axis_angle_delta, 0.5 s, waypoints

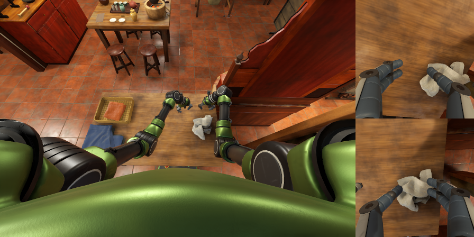R 558 -225 977, 9 -3 -100, 3 -100 3, 50, tips 0 -34 146, 12 33 147, -12 33 146. L 558 -55 953, 6 -7 -100, 16 -98 8, 49, tips 0 34 145, 12 -33 147, -12 -33 146. Base. Head 0 66. Camera 94 -1 1810, 41 0 -91, 0 -100 0

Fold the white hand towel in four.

right position: 1.0 -5.2 -1.6; rotation: 0.84 -0.36 0.41 1.6; gripper: 5.0; thumb: 0.0 0.0 0.0; index: 0.0 0.0 0.0; middle: 0.0 0.0 0.0
left position: -1.8 -3.7 -1.6; rotation: 0.84 0.01 0.54 2.3; gripper: 5.0; thumb: 0.0 0.0 0.0; index: 0.0 0.0 0.0; middle: 0.0 0.0 0.0
base: 0.0 0.0 0.0
head: 0.1 0.0
